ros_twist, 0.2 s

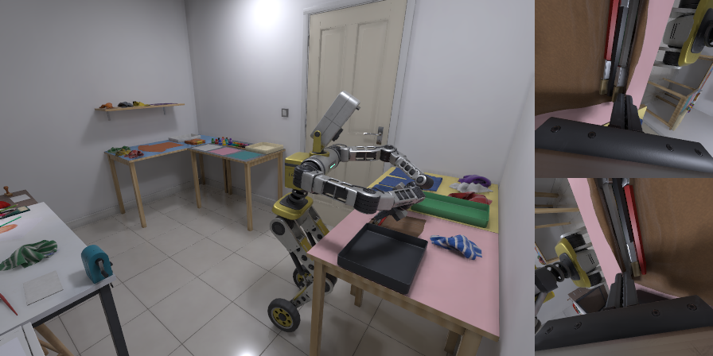R 359 -29 815, -66 10 -74, 73 -13 -67, 2. L 387 148 821, -66 10 -74, -73 13 67, 2. Base. Camera 482 -1255 1429, -49 81 -34, 86 51 -2

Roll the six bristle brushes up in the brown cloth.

right_twist: {linear: {x: 0.028, y: -0.004, z: -0.007}, angular: {x: 0.00, y: 0.00, z: 0.00}}
right_gripper: {position: 0.000}
left_twist: {linear: {x: 0.025, y: -0.004, z: -0.006}, angular: {x: 0.00, y: 0.00, z: 0.00}}
left_gripper: {position: 0.000}
cmd_vel: {linear: {x: 0.000, y: 0.000}, angular: {z: 0.00}}
